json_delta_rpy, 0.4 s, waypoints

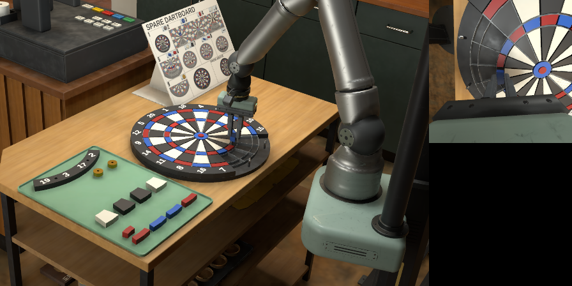R 402 -187 64, 0 1 -100, 100 -3 0, 15. Base. Camera 75 1518 1029, 19 -84 -50, -96 -26 7

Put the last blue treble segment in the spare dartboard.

{"arm": {"position": {"x": -0.2, "y": -0.5, "z": -7.0}, "rotation": {"roll": -0.1, "pitch": -0.1, "yaw": 0.2}, "grip": 0.00}, "base": {"forward": -0.1, "left": -0.1, "turn_left": 0.0}}
